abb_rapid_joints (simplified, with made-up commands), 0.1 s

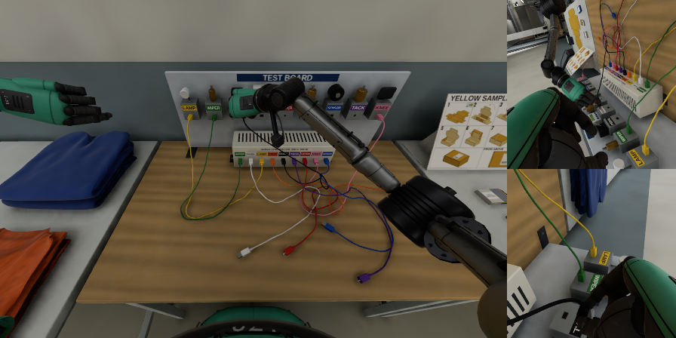R joints 59 18 -49 86 49 -52 -62, 640 36 261, 80 1 -61, -3 100 -2, 2, tips 15 34 124, 16 58 125, 7 45 63, -10 43 56, -22 42 51. L joints 42 94 -36 99 151 -58 -144, 491 360 349, 83 -27 -49, 34 94 6, 12, tips 16 -28 124, 15 -65 126, 6 -43 74, -10 -40 66, -21 -39 59. Torso joints 310. Base. Head 0 43. Camera 109 3 566, 69 0 -73, 0 -100 0
T_ROB_R: MoveAbsJ [59.1,18.0,-48.8,86.0,48.7,-51.6,-62.2], v10, fine, tool0;
T_ROB_R: g_MoveTo 2.4;
T_ROB_R: Set_thumb [15.2,33.9,123.8];
T_ROB_R: Set_index [15.8,58.1,125.0];
T_ROB_R: Set_middle [6.9,44.6,63.0];
T_ROB_R: Set_ring [-10.1,42.8,56.2];
T_ROB_R: Set_little [-22.0,42.2,51.0];
T_ROB_L: MoveAbsJ [42.2,94.3,-35.8,99.3,151.4,-58.3,-143.6], v10, fine, tool0;
T_ROB_L: g_MoveTo 11.6;
T_ROB_L: Set_thumb [15.5,-27.7,124.0];
T_ROB_L: Set_index [15.2,-65.5,125.6];
T_ROB_L: Set_middle [6.5,-43.2,74.1];
T_ROB_L: Set_ring [-9.9,-40.3,66.1];
T_ROB_L: Set_little [-21.0,-39.2,59.4];
Set_torso [309.8];
Set_base [0.0,0.0,0.0];
Set_head [0.0,43.1];

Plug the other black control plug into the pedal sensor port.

T_ROB_R: MoveAbsJ [58.9,18.5,-48.5,86.4,49.2,-51.5,-62.4], v150, fine, tool0;
T_ROB_R: g_MoveTo 0.0;
T_ROB_R: Set_thumb [19.7,67.3,107.8];
T_ROB_R: Set_index [22.8,25.2,107.1];
T_ROB_R: Set_middle [6.8,44.6,62.9];
T_ROB_R: Set_ring [-10.2,42.9,55.9];
T_ROB_R: Set_little [-21.6,42.2,51.0];
T_ROB_L: MoveAbsJ [42.3,94.4,-35.5,100.0,150.9,-57.8,-142.8], v150, fine, tool0;
T_ROB_L: g_MoveTo 11.7;
T_ROB_L: Set_thumb [15.9,-27.2,124.0];
T_ROB_L: Set_index [15.9,-65.5,125.6];
T_ROB_L: Set_middle [6.5,-43.3,74.3];
T_ROB_L: Set_ring [-10.0,-40.9,65.6];
T_ROB_L: Set_little [-21.6,-38.9,59.8];
Set_base [-0.1,23.6,-0.1];
